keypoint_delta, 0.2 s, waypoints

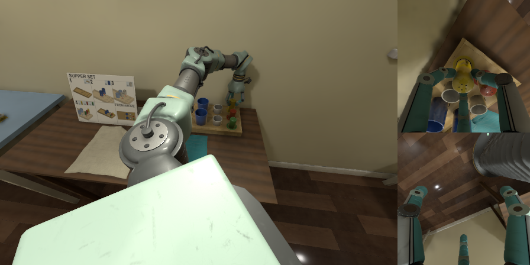R 427 325 -128, 0 100 0, -42 0 91, 142, tips 0 -82 147, 71 41 147, -71 41 147. L 204 504 661, 0 100 0, 86 0 -52, 31, tips 0 23 146, 21 -13 146, -19 -12 146. Base. Head 65 50. Camera 603, 0 77 64, 100 0 0

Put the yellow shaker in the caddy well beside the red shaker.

R500500500500500500500500500 L501507500487500507512500492t500482491i473514484m527513484 B500500500
